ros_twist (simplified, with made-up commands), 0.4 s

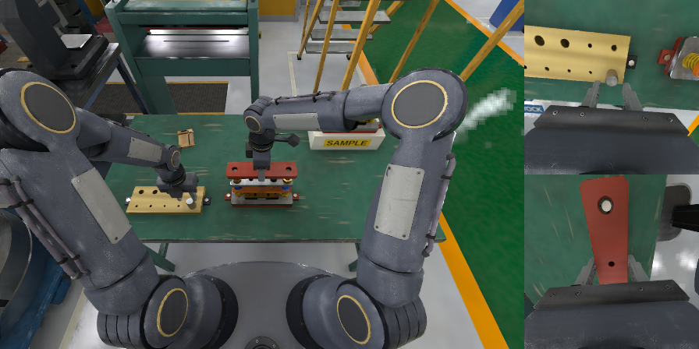R 451 3 189, 0 1 -100, -100 0 0, 56. L 400 258 96, 0 0 -100, 0 -100 0, 41. Base. Head 0 56. Camera 45 1 766, 56 0 -83, 0 -100 0

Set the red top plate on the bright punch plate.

right_twist: {linear: {x: 0.001, y: -0.001, z: -0.037}, angular: {x: 0.00, y: 0.00, z: 0.00}}
right_gripper: {position: 0.046}
left_twist: {linear: {x: 0.000, y: 0.000, z: 0.000}, angular: {x: 0.00, y: 0.00, z: 0.00}}
left_gripper: {position: 0.041}
cmd_vel: {linear: {x: 0.000, y: 0.000}, angular: {z: 0.000}}
head: {pan: 0.00, tilt: 0.00}
